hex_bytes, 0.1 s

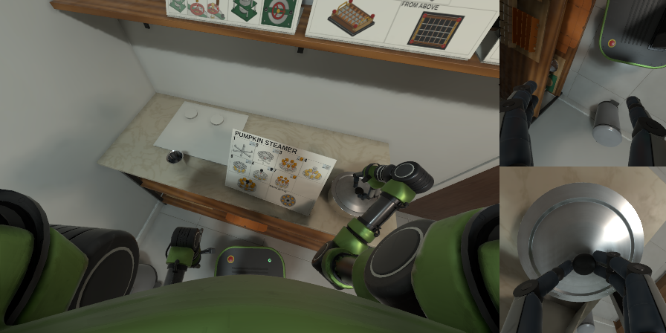R 460 700 288, 2 100 -6, 31 -6 -95, 27, tips 0 -21 144, 12 23 146, -12 22 146. L -228 868 81, -8 96 28, 4 28 -96, 126, tips 0 75 145, 12 -74 147, -12 -74 147. Base. Camera 1645, 0 87 50, 100 0 0

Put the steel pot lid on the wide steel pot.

800800800800800800C618007E78028008127FB80081E802800800800800800800000800800800800800800800800800800800800
